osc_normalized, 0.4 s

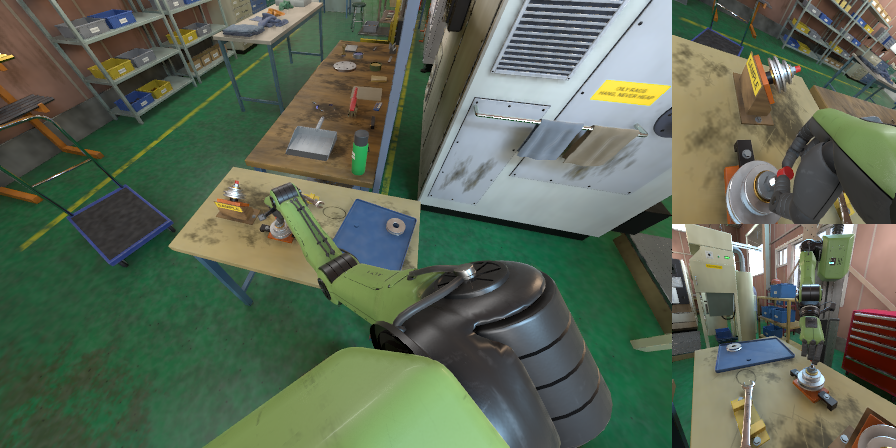R 663 -128 955, 0 0 -100, 100 7 0, 4, tips 18 33 107, 18 58 109, 7 45 64, -10 42 57. Base. Head -32 54. Camera 112 -39 1614, 50 -31 -80, -53 -85 0

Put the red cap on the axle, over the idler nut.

[0.003, 0.000, -0.070, -0.036, -0.059, 0.043, 1.00, 0.000, 0.000, 0.000, 0.000, 0.000, 0.000, 0.000, -0.006, 0.007, 0.000, 0.000, 0.000, 0.000, 0.000, 0.000, 0.000, 0.000]
